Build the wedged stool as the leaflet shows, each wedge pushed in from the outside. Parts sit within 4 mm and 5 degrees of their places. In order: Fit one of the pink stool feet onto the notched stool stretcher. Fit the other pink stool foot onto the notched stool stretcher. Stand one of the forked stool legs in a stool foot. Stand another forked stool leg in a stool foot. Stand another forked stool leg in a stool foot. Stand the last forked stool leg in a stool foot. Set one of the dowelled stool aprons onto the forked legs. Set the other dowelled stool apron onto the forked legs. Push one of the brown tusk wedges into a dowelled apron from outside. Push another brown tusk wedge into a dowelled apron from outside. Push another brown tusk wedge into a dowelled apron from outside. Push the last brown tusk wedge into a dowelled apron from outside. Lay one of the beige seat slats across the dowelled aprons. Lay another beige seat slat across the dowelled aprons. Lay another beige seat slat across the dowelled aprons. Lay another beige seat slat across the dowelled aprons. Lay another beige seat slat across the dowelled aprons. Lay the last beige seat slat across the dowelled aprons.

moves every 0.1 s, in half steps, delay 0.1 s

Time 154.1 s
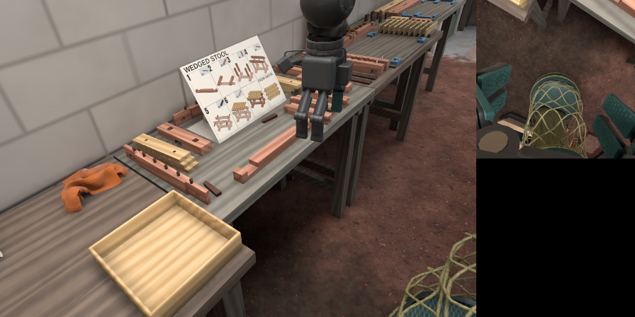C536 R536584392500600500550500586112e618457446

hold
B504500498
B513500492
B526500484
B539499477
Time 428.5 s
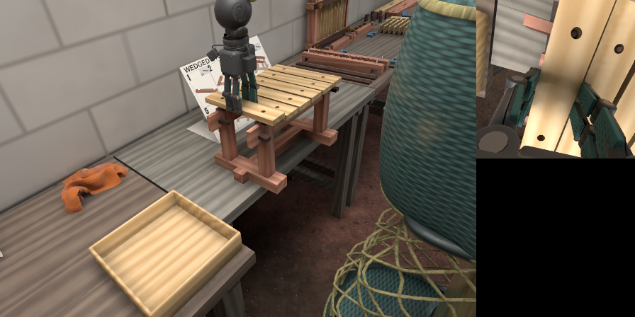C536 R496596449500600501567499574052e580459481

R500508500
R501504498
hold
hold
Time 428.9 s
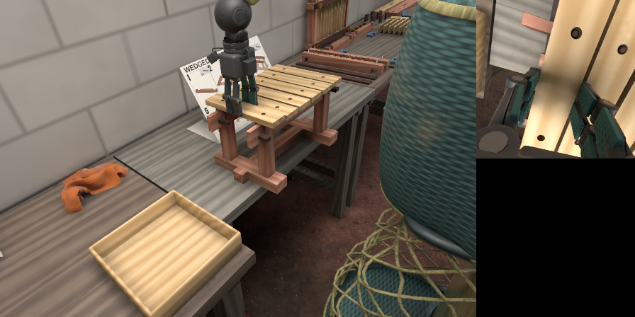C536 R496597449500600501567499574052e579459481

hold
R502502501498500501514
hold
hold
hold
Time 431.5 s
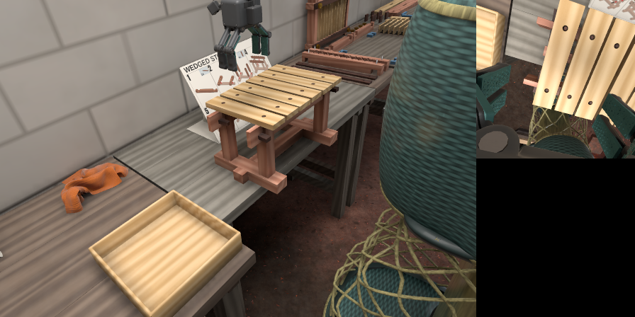C536 R501567447500600500567500574112e599451484

hold
hold
hold
hold
hold
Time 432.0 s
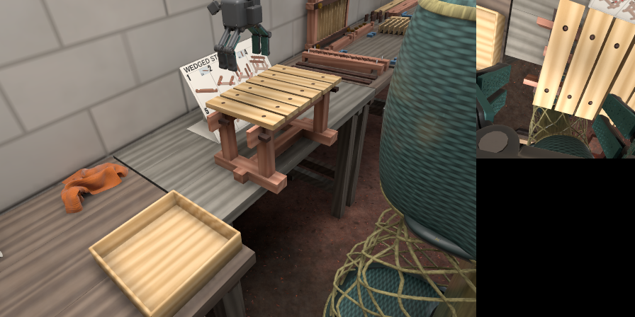C536 R501567447499600500567500574112e599451484

done
